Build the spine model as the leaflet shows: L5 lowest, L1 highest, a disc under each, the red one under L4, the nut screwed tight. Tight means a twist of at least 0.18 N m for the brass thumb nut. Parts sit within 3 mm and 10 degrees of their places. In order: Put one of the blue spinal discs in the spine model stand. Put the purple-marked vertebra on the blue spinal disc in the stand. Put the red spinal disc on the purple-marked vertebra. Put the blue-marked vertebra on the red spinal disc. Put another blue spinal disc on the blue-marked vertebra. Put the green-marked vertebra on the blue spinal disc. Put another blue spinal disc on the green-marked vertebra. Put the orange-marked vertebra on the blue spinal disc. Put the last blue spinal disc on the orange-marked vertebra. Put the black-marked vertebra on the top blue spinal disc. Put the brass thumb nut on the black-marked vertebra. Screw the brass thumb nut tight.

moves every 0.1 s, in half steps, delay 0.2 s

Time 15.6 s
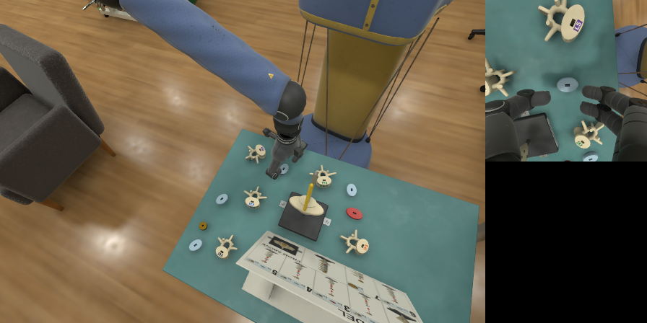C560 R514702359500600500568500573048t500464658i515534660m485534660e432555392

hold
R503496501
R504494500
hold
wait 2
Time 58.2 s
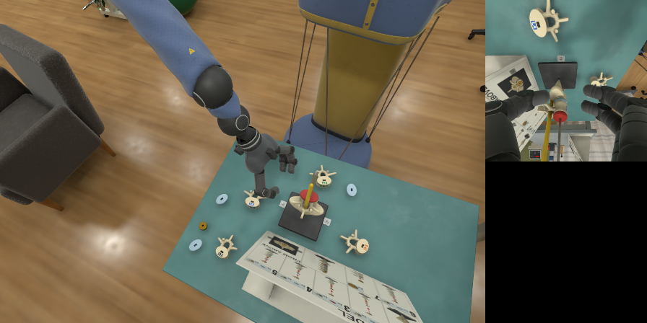C560 R509676332543588480546497589054t500461662i515537664m485537664e412540419

R482506494502462499500e506516484
R481508497500462500500
R482506494500462500500e521496467
R482506494501462502500e521512467
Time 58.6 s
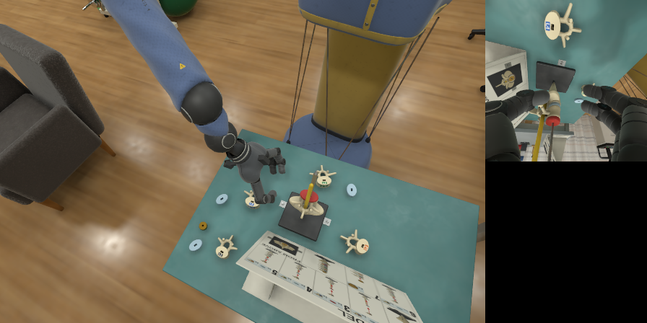C560 R504678332548588494519497598054t500461662i515537664m485537664e414541416

R482506494501462502500e524510464
R483508496501464502500e529500460
R481506495501464502500e530506459
R483506496501462502500e530508459
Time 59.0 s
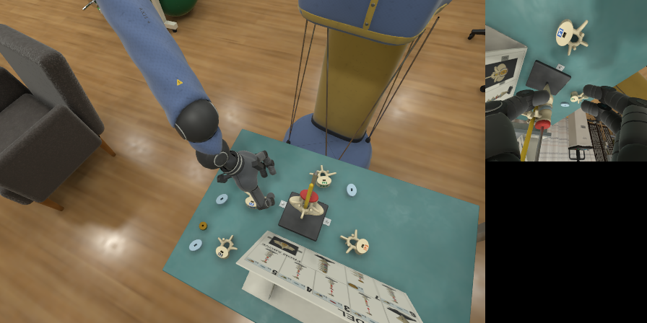C560 R500680331548588507491497600054t500461662i515537664m485537664e418541410

R483506496500462500500e539502453
R485506495503462501500e540508451
R484506494501462502500e545504448
R483508496501462502500e544504451
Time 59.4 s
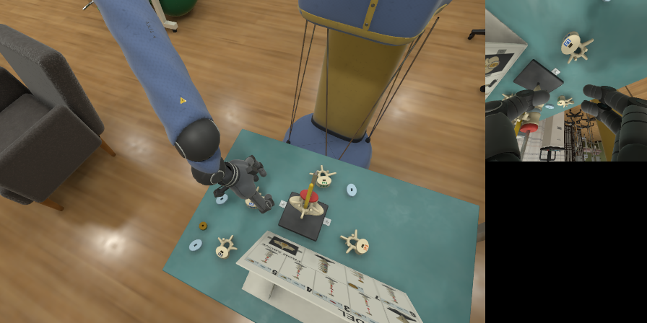C560 R496682330544588520464497593054t500461662i515537664m485537664e424541401

R483506496501462502500e541514454
R485508495501462502500e541522454
R483508496501462502500e546518454
R486512497501462502500e551518452
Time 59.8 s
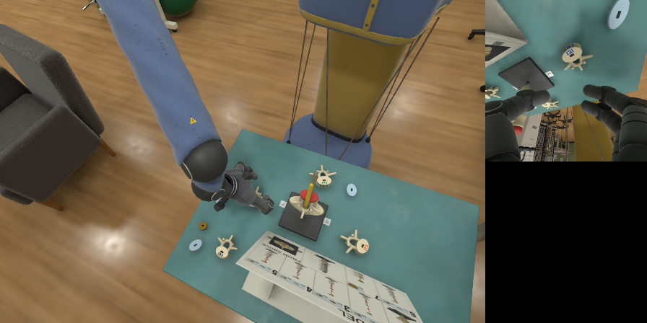C560 R491684329536588532439496579054t500461662i515537664m485537664e432542393

R487518499501460502500e548522454
R487520499501462502500e549530457
R488534503501464502500e550534459
R491540504501468502500
